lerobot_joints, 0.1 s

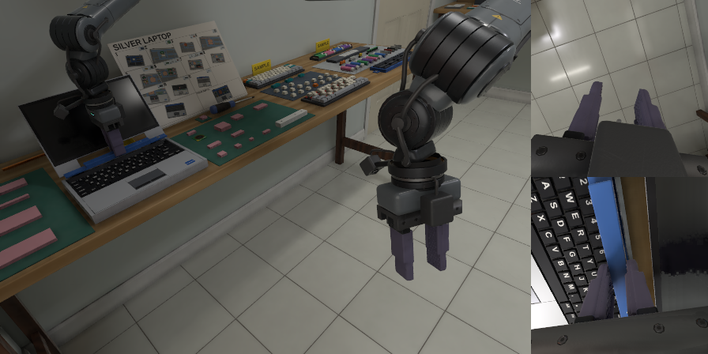R joints 79 42 -101 55 -70 4 -61, 573 -431 55, 0 0 -100, -26 -97 0, 19. L joints 65 30 -66 53 -75 -39 149, 646 334 69, 21 22 -95, 72 -69 0, 41. Torso joints 453. Base. Camera 1020 337 446, -69 -47 -55, -51 86 -8
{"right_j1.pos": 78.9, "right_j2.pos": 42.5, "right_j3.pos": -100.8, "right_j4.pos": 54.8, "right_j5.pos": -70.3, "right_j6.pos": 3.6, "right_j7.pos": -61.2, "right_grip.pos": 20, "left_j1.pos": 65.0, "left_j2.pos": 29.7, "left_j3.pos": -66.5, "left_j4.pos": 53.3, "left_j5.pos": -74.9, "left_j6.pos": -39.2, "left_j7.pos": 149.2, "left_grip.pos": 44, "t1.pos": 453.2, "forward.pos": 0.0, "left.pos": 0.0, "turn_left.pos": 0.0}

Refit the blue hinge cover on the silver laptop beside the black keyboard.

{"right_j1.pos": 78.0, "right_j2.pos": 41.9, "right_j3.pos": -101.0, "right_j4.pos": 53.7, "right_j5.pos": -69.3, "right_j6.pos": 3.7, "right_j7.pos": -61.5, "right_grip.pos": 10, "left_j1.pos": 65.0, "left_j2.pos": 29.7, "left_j3.pos": -66.5, "left_j4.pos": 53.3, "left_j5.pos": -74.9, "left_j6.pos": -39.2, "left_j7.pos": 149.2, "left_grip.pos": 44, "t1.pos": 453.2, "forward.pos": 0.0, "left.pos": 0.0, "turn_left.pos": 0.0}
